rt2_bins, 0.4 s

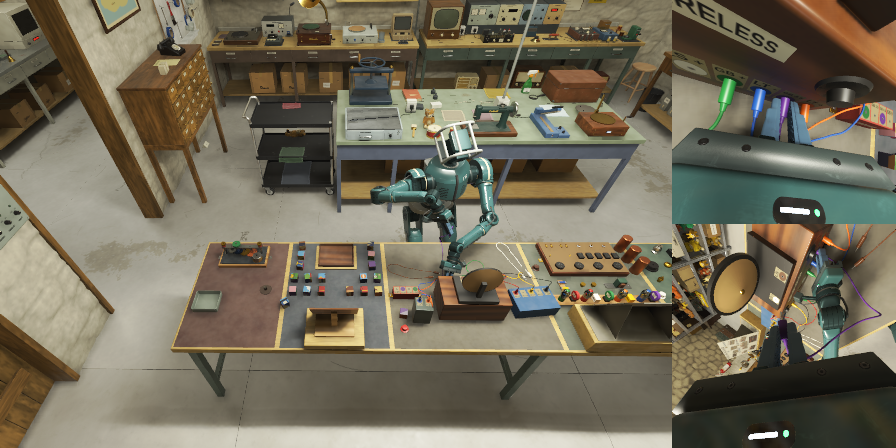R 485 -218 1198, 48 38 -79, -77 -25 -59, 11. L 563 -197 853, 56 -41 -72, -25 -91 32, 11. Base. Camera 1552 -1056 2500, -69 16 -71, 24 97 -2

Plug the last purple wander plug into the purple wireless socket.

0 128 128 128 128 128 128 255 128 128 128 128 128 128 203 128 128 128
